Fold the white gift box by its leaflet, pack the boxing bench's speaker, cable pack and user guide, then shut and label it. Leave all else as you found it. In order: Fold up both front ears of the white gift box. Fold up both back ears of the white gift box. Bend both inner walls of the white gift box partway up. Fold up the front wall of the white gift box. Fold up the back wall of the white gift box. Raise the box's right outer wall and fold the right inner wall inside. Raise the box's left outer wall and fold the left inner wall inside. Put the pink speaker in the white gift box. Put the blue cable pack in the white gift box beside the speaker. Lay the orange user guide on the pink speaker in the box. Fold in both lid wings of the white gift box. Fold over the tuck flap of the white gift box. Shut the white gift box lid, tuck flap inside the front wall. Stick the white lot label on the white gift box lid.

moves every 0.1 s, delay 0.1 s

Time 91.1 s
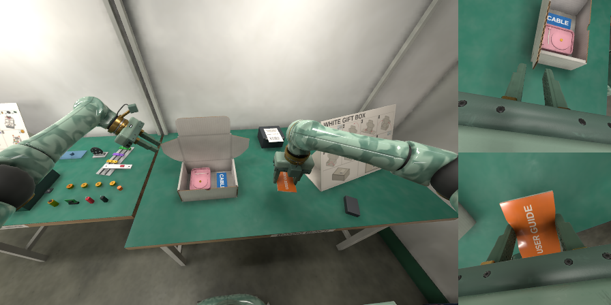C544 R542617331501600500599499490058e605558293 L431602360567574505509499400027e396558284

R439499508501495501500
R438500508500495500500
R439500508500495500500
R439500508501496501500
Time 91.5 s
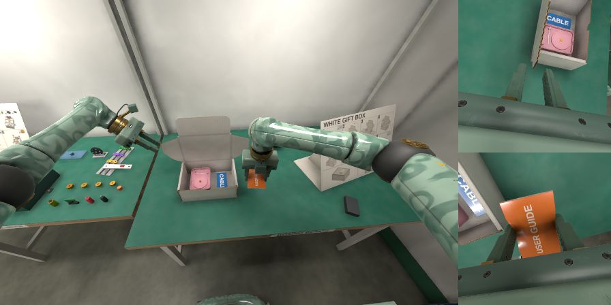C544 R515618335501600500600499497058e583559304 L431602360567574505509499400027e396558284

R439500508501496501500
R440500508501495500500
R439500508501495500500
R438501508501495501500
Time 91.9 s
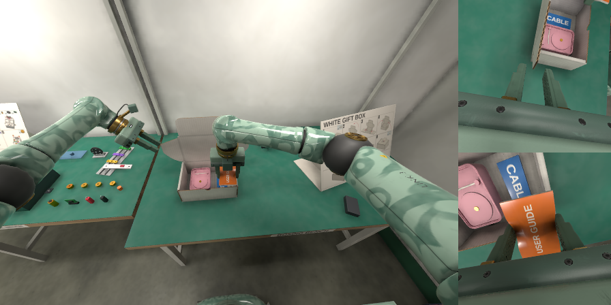C544 R492618338501600500600499503058e557559308 L431602360567574505509499400027e396558284

R441505509501495501500
R448508508501495501500
R467506505
R489502502
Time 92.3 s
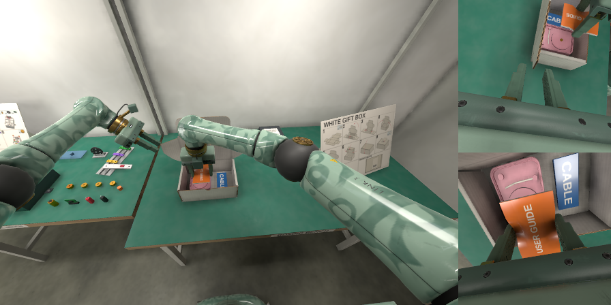C544 R472620341501600500600499509058e532559302 L431602360567574505509499400027e396558284

hold
hold
hold
hold
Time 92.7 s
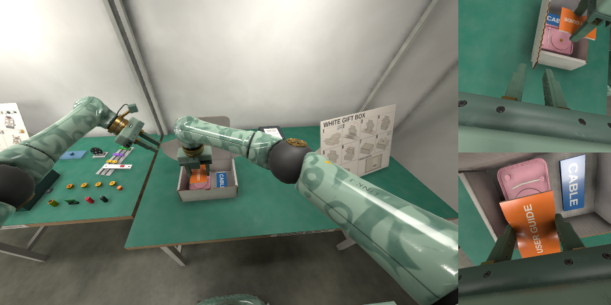C544 R471621341500600500600499509058e532559302 L431602360567574505509499400027e396558284

R498507505
R497516509
R497528507
R499535504
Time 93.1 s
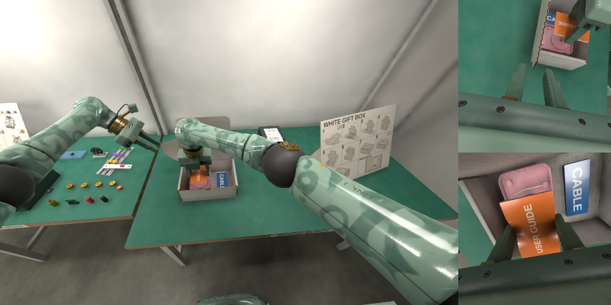C544 R471629344501600500600499509058e526561299 L431602360567574505509499400027e396558284

R500527502
R501514501
R500505500
R501503500
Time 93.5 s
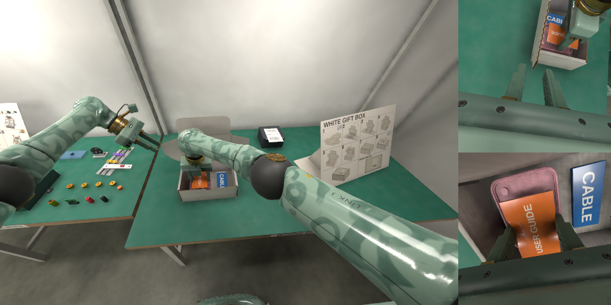C544 R470635345501600500600499509058e521563296 L431601360567574505509499400027e396558285

hold
hold
R500500500
hold
hold
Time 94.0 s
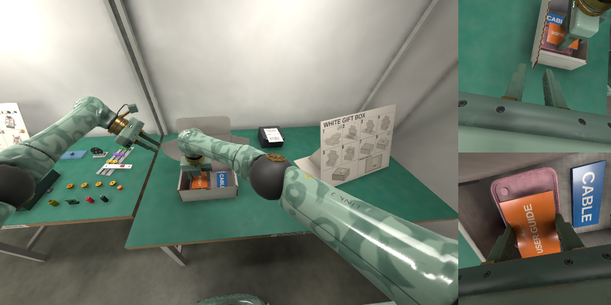C544 R470634344501600500600499509058e521563296 L431602360567574505509499400027e396558284

hold
R501500500500500500512
hold
hold
hold
